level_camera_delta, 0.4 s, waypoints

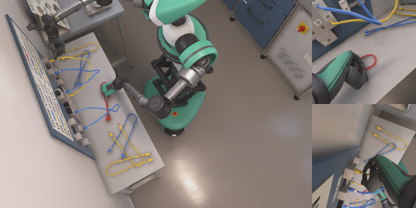R -587 1156 720, 5 55 -84, -20 83 53, 0, tips 14 40 107, 19 55 109, 7 46 63, -11 43 55, -22 42 51. L -337 1413 658, -7 96 26, 97 0 25, 0, tips 18 -37 106, 19 -54 108, 6 -43 74, -10 -40 66, -22 -39 59. Base. Camera 2209, -2 93 36, 100 2 0

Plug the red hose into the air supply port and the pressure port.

R503498503500500500500t507523482i506478482m500500500r501500500l500500500 L502502500500500500500t501487492i503513491m500500498r500500497l501500498 B500500500
